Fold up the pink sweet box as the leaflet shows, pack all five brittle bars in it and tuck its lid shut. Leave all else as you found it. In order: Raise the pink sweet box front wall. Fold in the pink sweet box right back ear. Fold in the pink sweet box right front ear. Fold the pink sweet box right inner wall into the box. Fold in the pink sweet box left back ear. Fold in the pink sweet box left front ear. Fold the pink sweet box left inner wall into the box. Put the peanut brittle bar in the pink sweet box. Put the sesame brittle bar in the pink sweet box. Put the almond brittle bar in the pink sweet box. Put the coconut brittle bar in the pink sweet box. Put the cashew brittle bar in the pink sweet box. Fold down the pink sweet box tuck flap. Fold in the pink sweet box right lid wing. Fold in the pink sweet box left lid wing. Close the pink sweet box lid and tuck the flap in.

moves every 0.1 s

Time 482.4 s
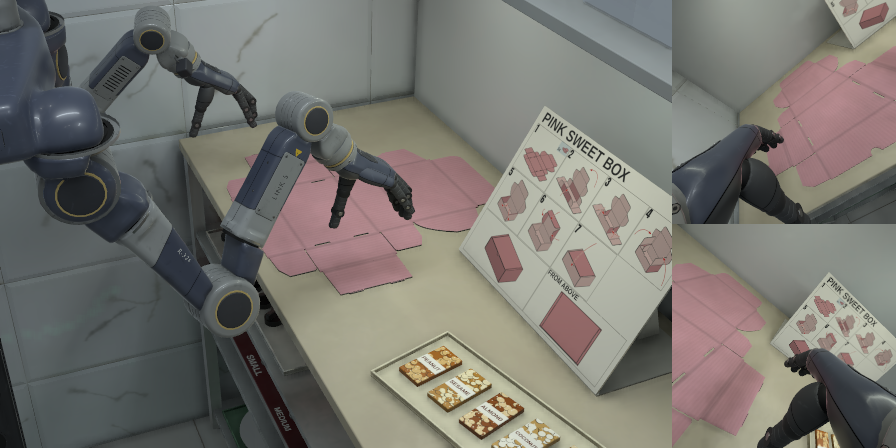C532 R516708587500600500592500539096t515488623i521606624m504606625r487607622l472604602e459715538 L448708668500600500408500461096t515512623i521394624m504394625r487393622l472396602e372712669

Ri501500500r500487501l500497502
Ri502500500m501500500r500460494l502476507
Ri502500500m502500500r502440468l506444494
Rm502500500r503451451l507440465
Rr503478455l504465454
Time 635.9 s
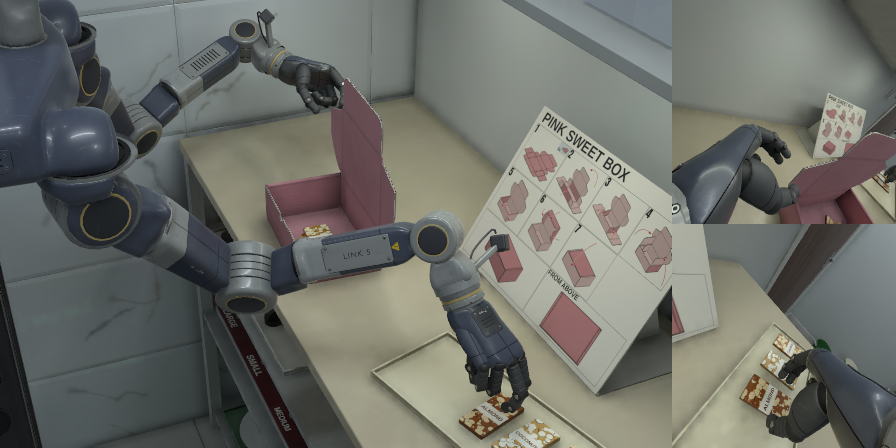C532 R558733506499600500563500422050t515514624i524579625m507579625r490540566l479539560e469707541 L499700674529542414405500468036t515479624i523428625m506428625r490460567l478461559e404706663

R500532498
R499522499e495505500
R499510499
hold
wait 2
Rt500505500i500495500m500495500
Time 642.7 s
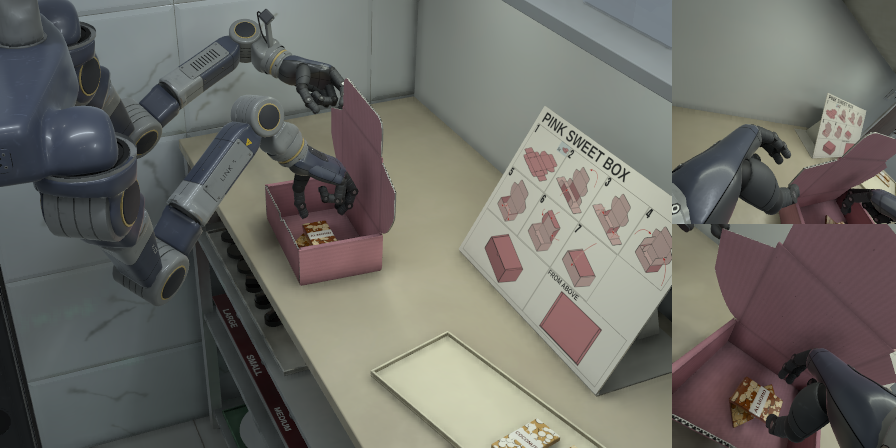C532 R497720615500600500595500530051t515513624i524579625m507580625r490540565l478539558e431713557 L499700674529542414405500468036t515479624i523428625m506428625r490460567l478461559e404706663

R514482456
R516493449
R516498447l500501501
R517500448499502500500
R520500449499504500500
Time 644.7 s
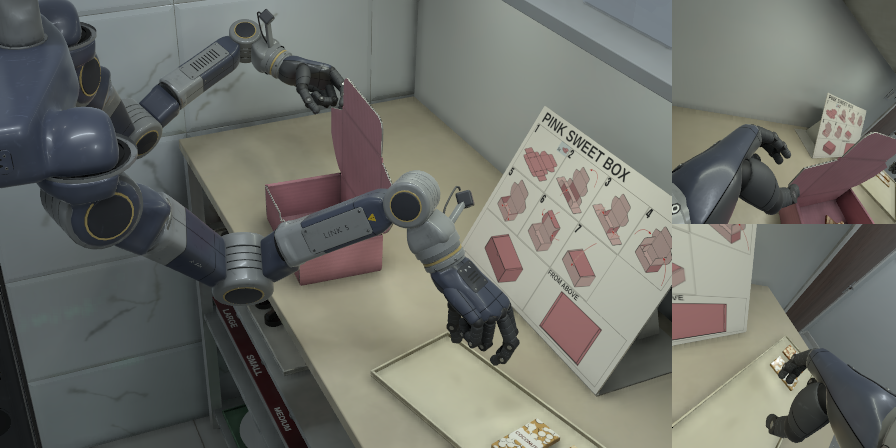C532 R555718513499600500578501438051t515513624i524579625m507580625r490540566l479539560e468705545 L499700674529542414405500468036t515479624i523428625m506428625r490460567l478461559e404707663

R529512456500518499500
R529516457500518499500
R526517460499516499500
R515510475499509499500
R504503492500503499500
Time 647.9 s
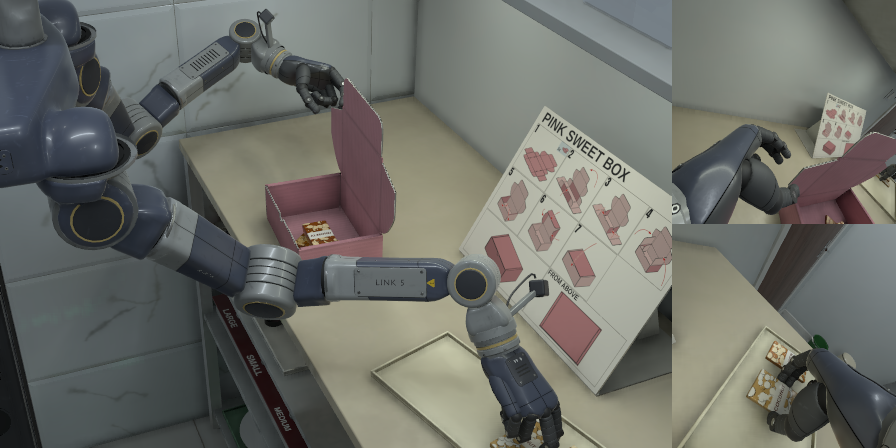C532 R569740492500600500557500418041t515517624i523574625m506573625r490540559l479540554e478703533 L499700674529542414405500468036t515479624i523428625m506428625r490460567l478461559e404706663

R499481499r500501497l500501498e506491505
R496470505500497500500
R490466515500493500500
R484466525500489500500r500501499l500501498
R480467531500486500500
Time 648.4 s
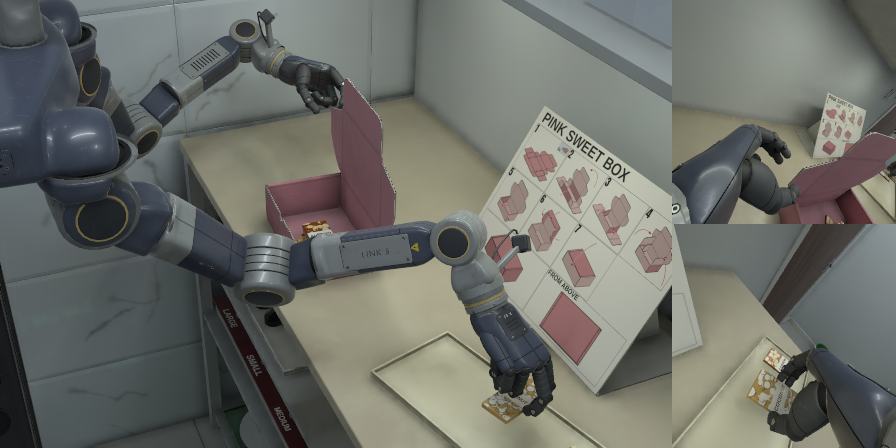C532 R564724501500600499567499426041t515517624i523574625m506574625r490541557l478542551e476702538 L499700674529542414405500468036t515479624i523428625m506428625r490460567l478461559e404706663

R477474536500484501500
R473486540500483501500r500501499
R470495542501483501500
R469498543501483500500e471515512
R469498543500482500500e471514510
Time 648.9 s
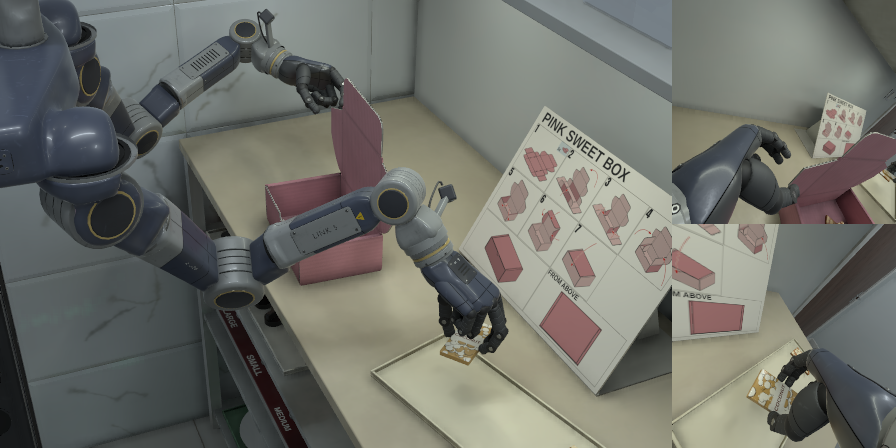C532 R549718523501600499587499451041t515517624i523574625m506574625r490542556l478542550e463709546 L499700674529542414405500468036t515479624i523428625m506428625r490460567l478461559e404706663

R469498543500482501500e473513507
R469498543501483501500
R469498543501483501500
R469498542500482501500
R469498542500482501500
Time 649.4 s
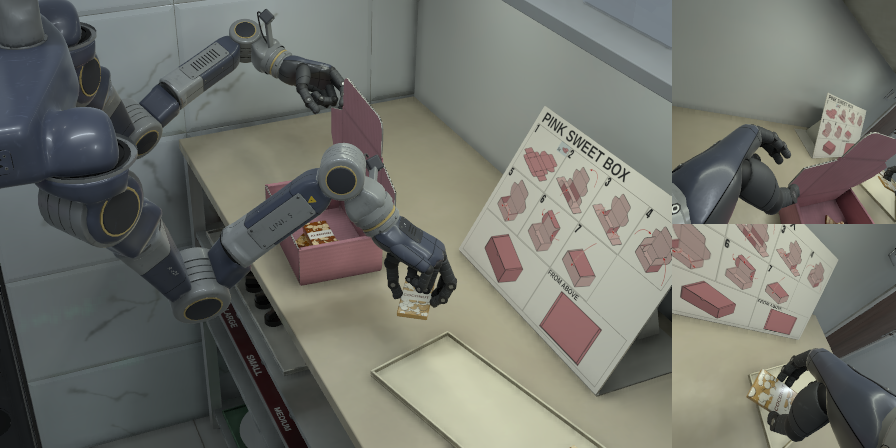C532 R532717548500600499598500483041t515517624i523574625m506574625r490542556l478542550e448716548 L499700674529542414405500468036t515479624i523428625m506428625r490460567l478461559e404707663

R469498543501483500500
R469498543501483500500
R470497542500483501500
R470497542500483501500e486501504
R469497543501482500500e486500504
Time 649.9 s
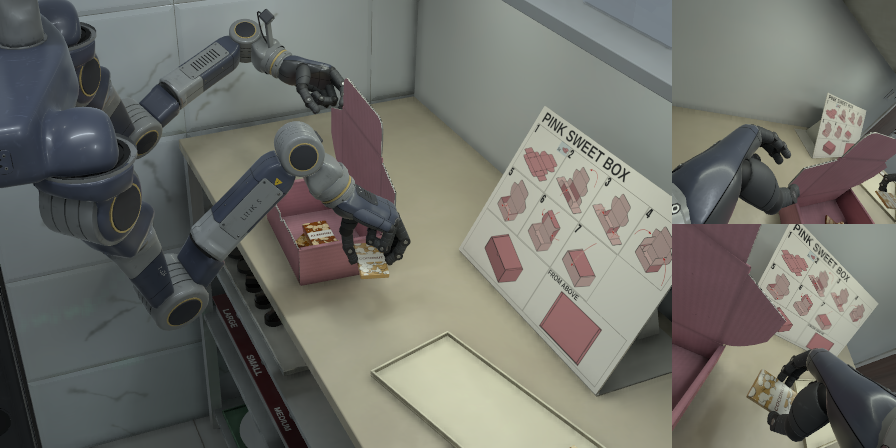C532 R515716572500600499599500515041t515517624i523574625m506574625r490542556l478542550e439718548 L499700674529542414405500468036t515479624i523428625m506428625r490460567l478461559e404706663

R469497543501482500500e488500503
R472498543500487501500e491497506
R478499546500494501500e493494512
R482499549e494491516
R483499550e494489518
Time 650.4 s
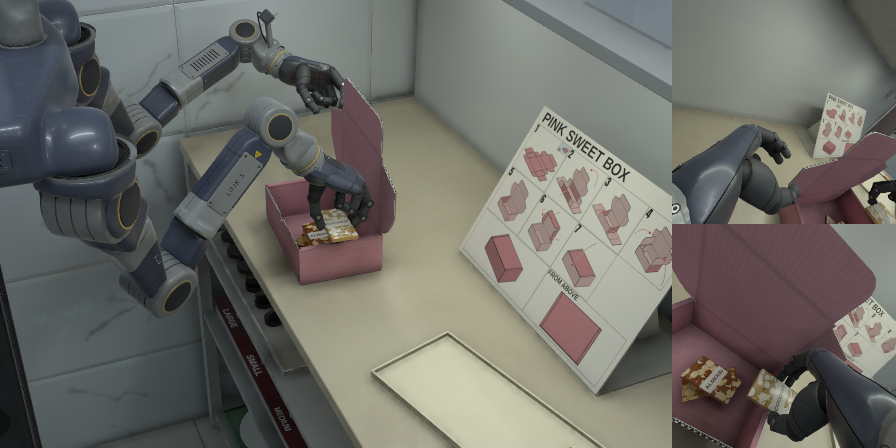C532 R503715598500600499595501531041t515517624i523574625m506574625r490542556l478542550e433716552 L499700674529542414405500468036t515479624i523428625m506428625r490460567l478461559e404706663

R484502548e494489516
R484507545e494491513
R487519535e494497505
R492535521
R496540509
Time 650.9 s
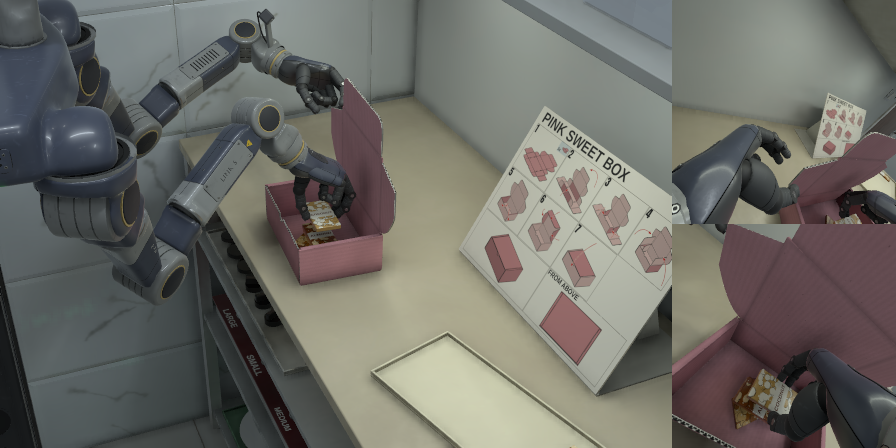C532 R496727618500600499595501531041t515517624i523574625m506574625r490542556l478542550e430714556 L499700674529542414405500468036t515479624i523428625m506428625r490460567l478461559e404707663

R499532501
R500519499
hold
hold
R499500498
hold
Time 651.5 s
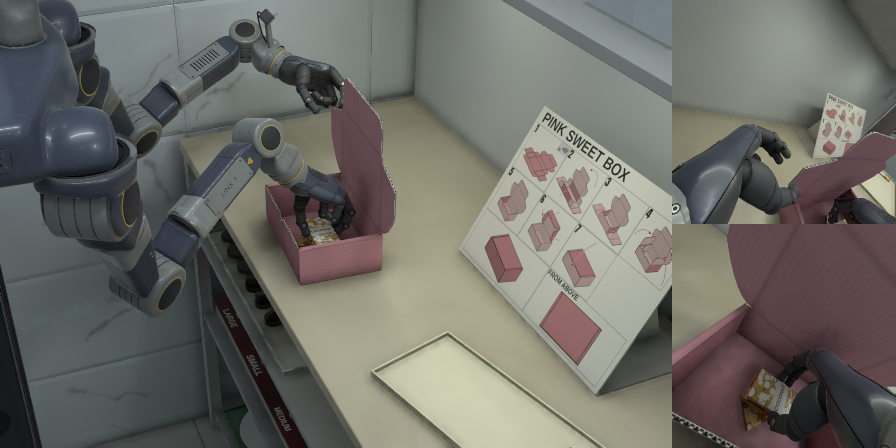C532 R496734618500600499595500530041t515517624i523574625m506574625r490542556l478542550e429717553 L499700674529542414405500468036t515479624i523428625m506428625r490460567l478461559e404706663

Rt500509499i500495499m500495498
Rt500503500i500498500m500498500
Rt500499500i500501500m500501500
Rt500498500i500503500m500503500
Rt500497500i500504500m500504500
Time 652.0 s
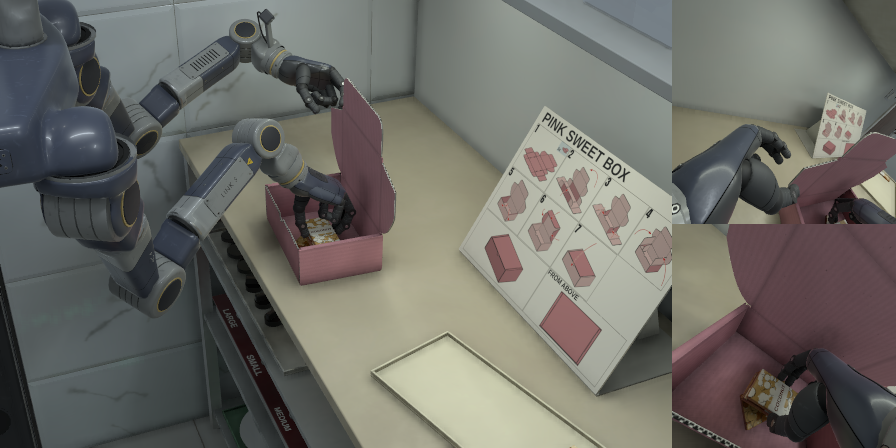C532 R496734618500600499595500531046t515515624i524576625m506576625r490542556l478542550e429717552 L499700674529542414405500468036t515479624i523428625m506428625r490460567l478461559e404706663

Rt500497500
Rt500499500i500503500m500504500r500499502l500499501
Rr500499504l500499503
R499496499l501498506
R499484499i500501500r500499506l500499504
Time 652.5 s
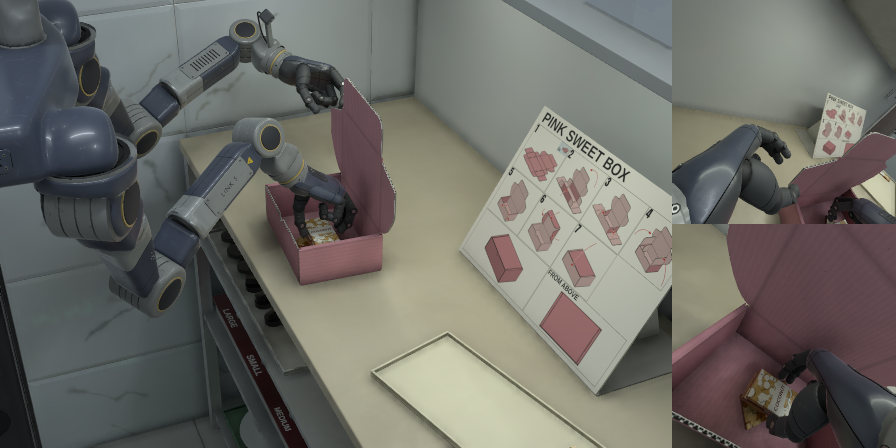C532 R496733618500600499595500531051t514513624i524579625m506580625r490541560l478540555e429717553 L499700674529542414405500468036t515479624i523428625m506428625r490460567l478461559e404706663

R500469498
R503461489r500499505l500500502
R507461477r500500502
R511473463r500500502
R514487453l501500502e504506491
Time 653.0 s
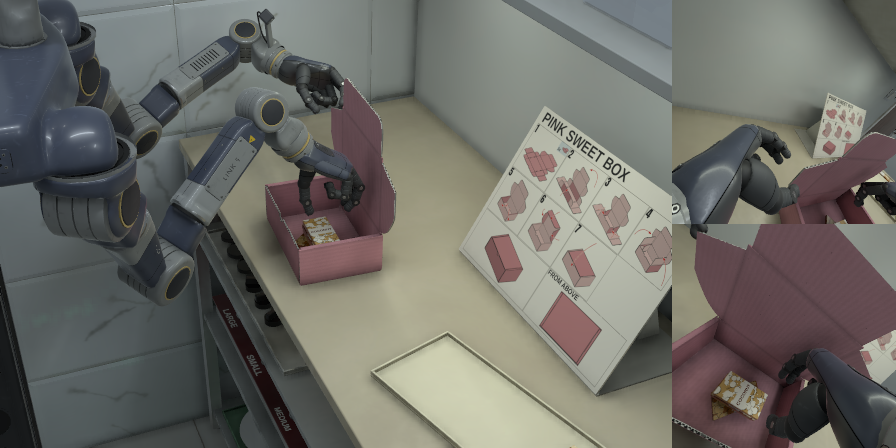C532 R500716606500600500595500531052t514513624i524580625m506580625r490540566l478540557e432714556 L499700674529542414405500468036t515479624i523428625m506428625r490460567l478461559e404706663

R516496447e504510486
R517499446e506510485
R520500448500503500500l500499501
R522500450500506500500
R526500451499511500500
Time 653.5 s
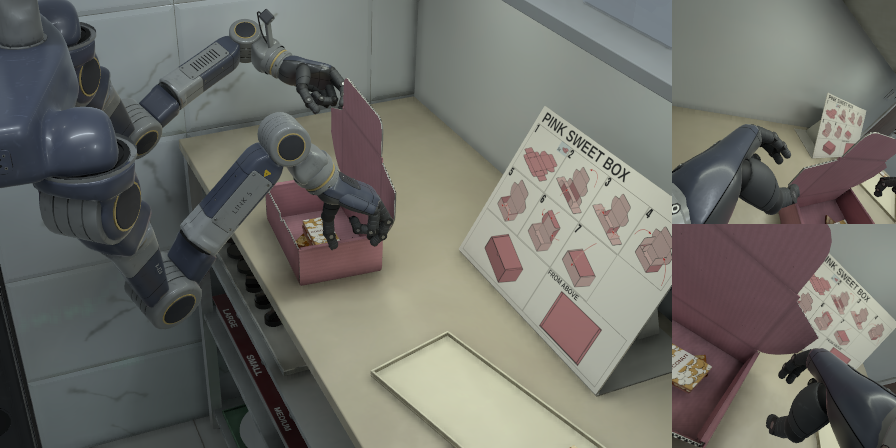C532 R511716578500600500597500524052t514513624i524580625m506580625r490540566l479539560e436719548 L499700674529542414405500468036t515479624i523428625m506428625r490460567l478461559e404707663

R529501453499514500500
R530501454500516500500
R531501454500516499500
R531501454500516499500
R530501453500516500500e519492503
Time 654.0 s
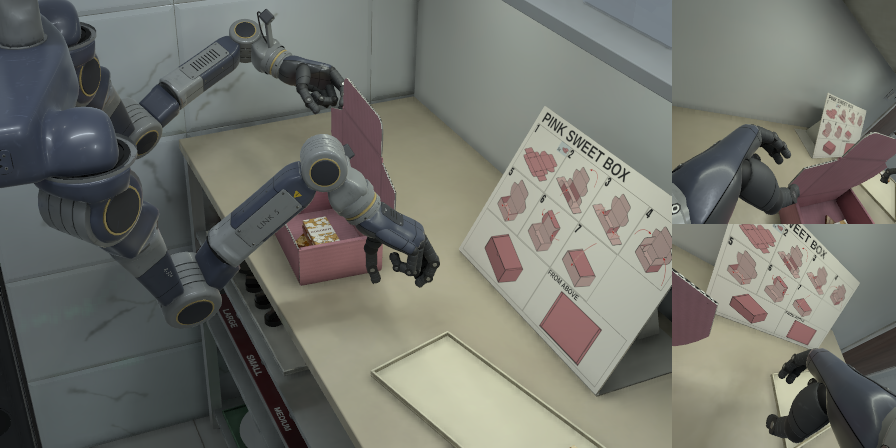C532 R528716553500600500600500495052t514513624i524580625m506580625r490540566l479539560e444717547 L499700674529542414405500468036t515479624i523428625m506428625r490460567l478461559e404707663

R530501453500516500500
R531500454500516499500
R531501454500516499500
R530501454499515500500
R530501454499515500500
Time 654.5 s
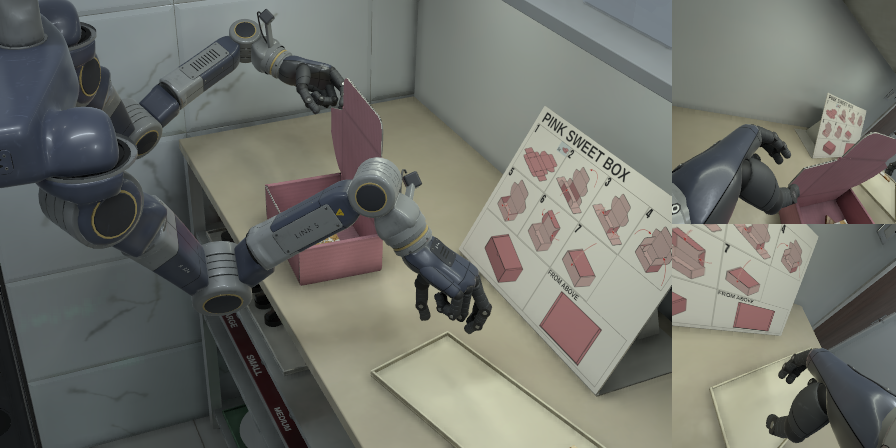C532 R546717528499600500594501466052t514513624i524580625m506580625r490540566l479539560e458712547 L499700674529542414405500468036t515479624i523428625m506428625r490460567l478461559e404707663

R530501454500516499500
R531501454500516499500
R531500454500516499500e530481491
R531500454500516499500
R530502454499516499500
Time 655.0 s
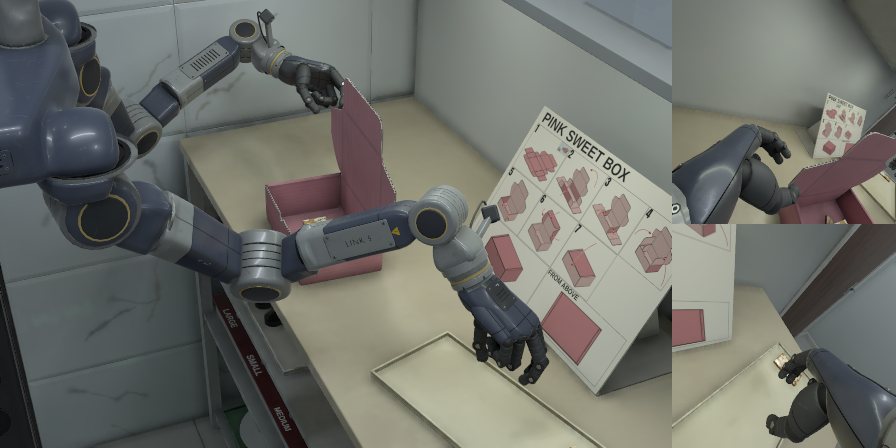C532 R563718503499600500579501439052t514513624i524580625m506580625r490540566l479539560e474702541 L499700674529542414405500468036t515479624i523428625m506428625r490460567l478461559e404707663

R530507455499515499500
R529512456500515499500
R529516457500515499500
R527516460499514499500
R516510475499508499500
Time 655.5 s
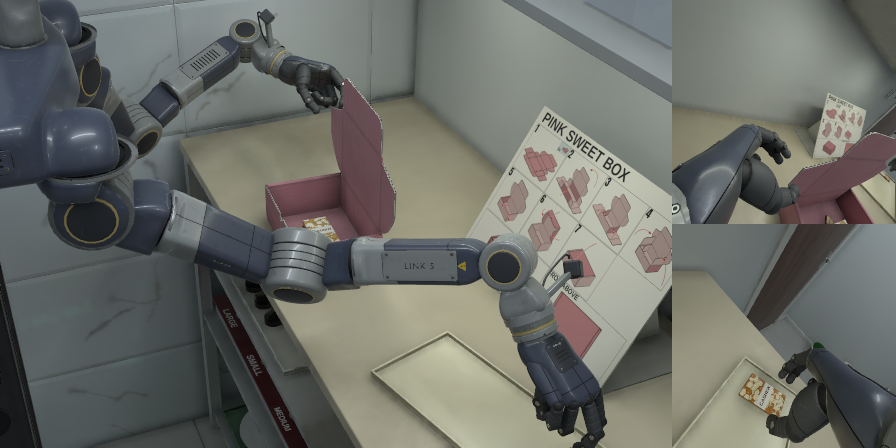C532 R578725480499600500560501420052t514513624i524580625m506580625r490540566l479539560e489691526 L499700674529542414405500468036t515479624i523428625m506428625r490460567l478461559e404707663

hold
hold
R499499502
hold
R499503499
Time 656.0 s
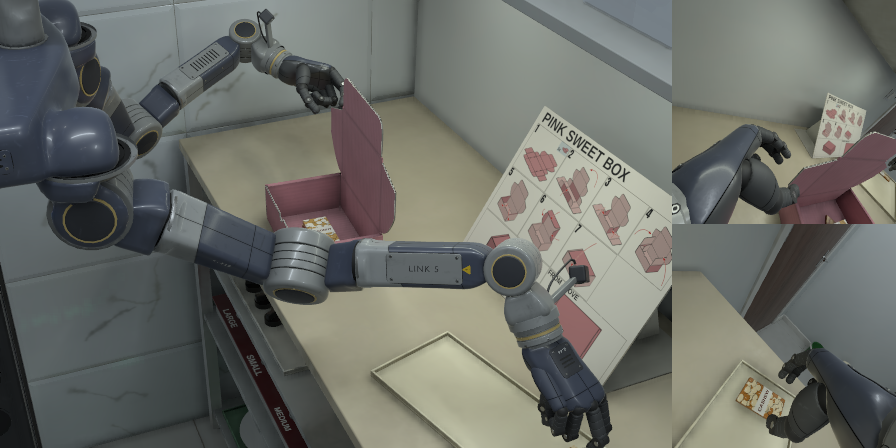C532 R579725480500600499560500420052t514513624i524580625m506580625r490540566l479539560e489691525 L499700674529542414405500468036t515479624i523428625m506428625r490460567l478461559e404707663

R499518500
R499533500
R499535500
R499527500501499499500
R498515500
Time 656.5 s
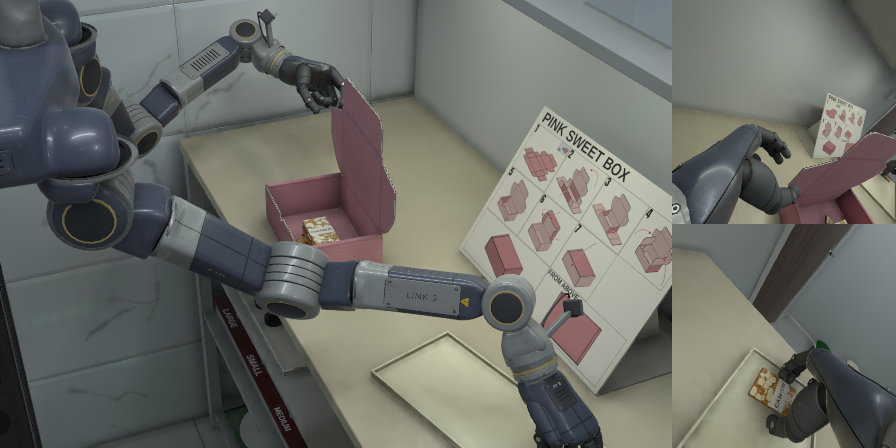C532 R579740480500600500561500420051t514513624i524580625m506580625r490540566l479539560e487695523 L499700674529542414405500468036t515479624i523428625m506428625r490460567l478461559e404707663

R498504499500500500500
hold
Rt501500500m500499500
Rt500504500i500496500m500496500
Rt500505500i500495500m500495500
Ri500495500m500495500
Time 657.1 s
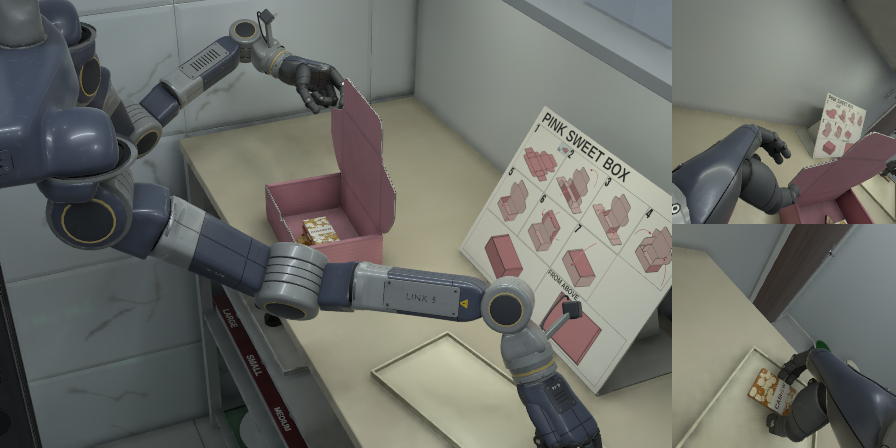C532 R579740480500600500560500420047t515515624i524577625m506577625r490540566l479539560e487696523 L499700674529542414405500468036t515479624i523428625m506428625r490460567l478461559e404707663

Rt500505500i500495500m500495500
Rt501500500i500495500m500495500
Rt500501500i500499500m500499500
Rt501506499i500499499m500499499r500500499l500500499
Rt501512498i499497499m500498499r500500497l501500497
Rt501513498i499495499m500496499
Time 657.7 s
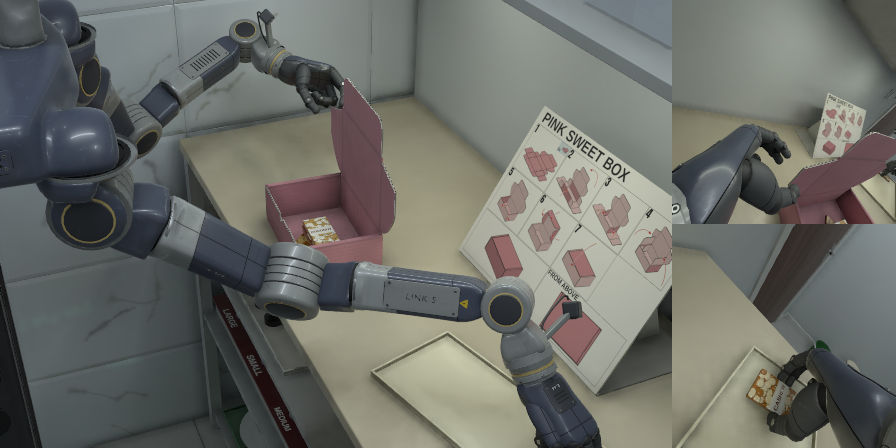C532 R579740480500600500560500420042t515517624i524575625m507574625r490540565l479539558e487696523 L499700674529542414405500468036t515479624i523428625m506428625r490460567l478461559e404707663

Rr500500497l501501497
Ri500494500m500494499r500500497l501500497
Rt500511499l500500498
Rr500500497l500500498
R499499500
